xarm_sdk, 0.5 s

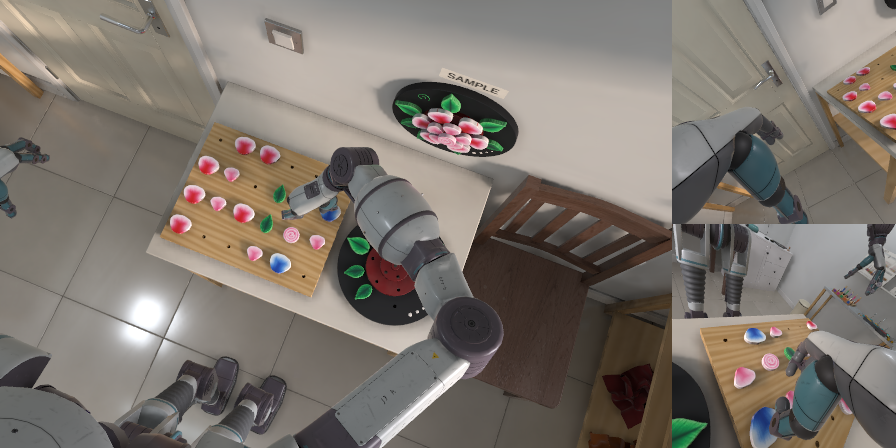R 591 -88 65, 0 -3 -100, -56 83 -2, 23, tips 24 28 134, 25 89 135, 9 54 93. L 380 521 235, 1 0 -100, -100 0 -1, 119, tips 22 14 152, 30 -130 154, 6 -130 154. Base. Camera 288 -267 1412, 21 8 -97, 36 -93 0
right.set_servo_cartesian([591.2, -87.5, 65.0, -178.9, -1.0, -146.1])
right.set_gripper_position(166)
right.move_thumb(24.2, 27.8, 133.6)
right.move_index(25.4, 88.7, 134.8)
right.move_middle(8.6, 54.3, 92.7)
left.set_servo_cartesian([379.6, 521.2, 235.2, -179.6, 0.2, -90.0])
left.set_gripper_position(850)
left.move_thumb(21.5, 13.6, 151.9)
left.move_index(29.9, -129.6, 153.6)
left.move_middle(5.8, -130.1, 154.5)
base.move(0.0, 0.0, 0.0)

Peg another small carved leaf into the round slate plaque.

right.set_servo_cartesian([610.9, 11.4, 50.0, -180.2, 0.4, -175.6])
right.set_gripper_position(167)
right.move_thumb(24.3, 27.5, 132.8)
right.move_index(25.4, 88.7, 134.7)
right.move_middle(8.6, 54.3, 92.9)
left.set_servo_cartesian([379.2, 521.2, 235.3, -179.6, 0.2, -90.0])
